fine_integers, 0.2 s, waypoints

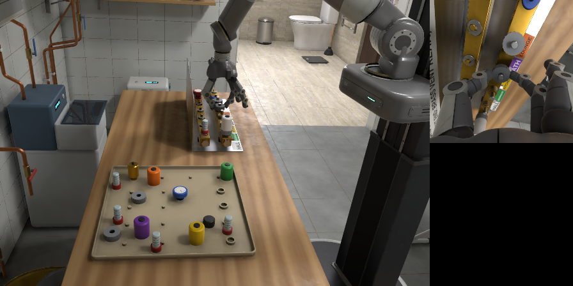R 431 -418 84, -2 1 -100, -99 -12 2, 33, tips 0 -30 176, 30 96 176, 0 27 178, -30 95 176. Base. Camera 891 944 677, -28 -84 -47, -96 28 6
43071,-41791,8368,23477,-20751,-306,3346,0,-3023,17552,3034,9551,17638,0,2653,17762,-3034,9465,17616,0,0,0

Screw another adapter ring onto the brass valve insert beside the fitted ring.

43045,-41757,8301,21788,-22540,-317,1905,0,-1903,17263,3034,9542,17645,0,910,17218,-3034,9551,17599,-6,0,-9
